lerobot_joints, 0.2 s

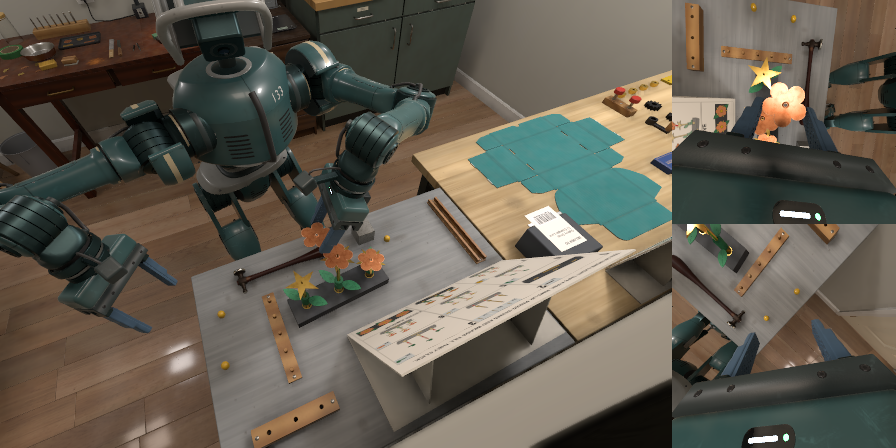R joints 147 86 -120 116 -72 92 -8, 378 -360 192, 27 23 -94, 65 -76 0, 74. L joints 96 9 -69 75 -73 95 -42, 452 -65 211, -15 -38 -91, -92 38 0, 56. Torso joints 287. Base. Camera 749 -252 694, -49 36 -79, 62 78 -2
{"right_j1.pos": 146.6, "right_j2.pos": 86.4, "right_j3.pos": -119.8, "right_j4.pos": 116.3, "right_j5.pos": -71.7, "right_j6.pos": 91.9, "right_j7.pos": -7.6, "right_grip.pos": 67, "left_j1.pos": 96.3, "left_j2.pos": 9.1, "left_j3.pos": -68.8, "left_j4.pos": 74.5, "left_j5.pos": -72.7, "left_j6.pos": 95.3, "left_j7.pos": -41.7, "left_grip.pos": 51, "t1.pos": 287.1, "forward.pos": 0.0, "left.pos": 0.0, "turn_left.pos": 0.0}

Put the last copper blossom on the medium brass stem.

{"right_j1.pos": 146.7, "right_j2.pos": 86.4, "right_j3.pos": -119.8, "right_j4.pos": 116.3, "right_j5.pos": -71.6, "right_j6.pos": 91.9, "right_j7.pos": -7.5, "right_grip.pos": 67, "left_j1.pos": 95.6, "left_j2.pos": 0.9, "left_j3.pos": -71.1, "left_j4.pos": 64.7, "left_j5.pos": -75.7, "left_j6.pos": 92.2, "left_j7.pos": -44.7, "left_grip.pos": 43, "t1.pos": 287.0, "forward.pos": 0.0, "left.pos": 0.0, "turn_left.pos": 0.0}
